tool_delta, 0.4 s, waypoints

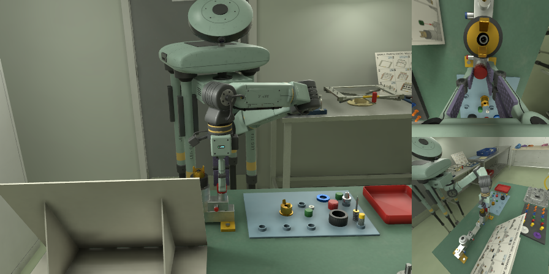R 23 451 930, 0 100 0, -1 0 100, 26. Base. Camera 1425, -2 32 95, 100 5 0

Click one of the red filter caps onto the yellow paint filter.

R500500509500499500491 B500500500
